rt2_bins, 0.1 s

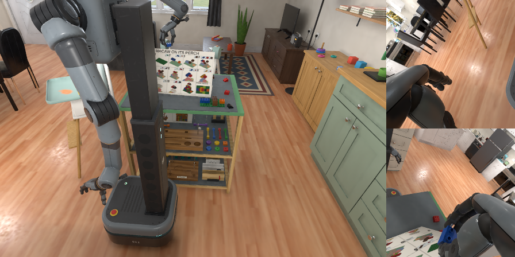R -132 -563 1125, 1 0 -100, 86 51 1, 25, tips 17 24 123, 25 66 125, 6 66 124, -14 43 56. L 112 261 615, 20 14 -97, -85 52 -9, 96, tips 17 13 122, 29 -106 123, 6 -107 125, -18 -107 121. Base. Camera -387 907 1520, 4 -81 -59, -100 -7 2

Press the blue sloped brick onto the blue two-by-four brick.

0 112 139 126 128 128 143 226 128 128 128 128 128 128 128 128 128 128 128 128 128 128 128 128 128 128 0 128 128 128 128 128 128 128 128 128 128 128 128 128 128 128
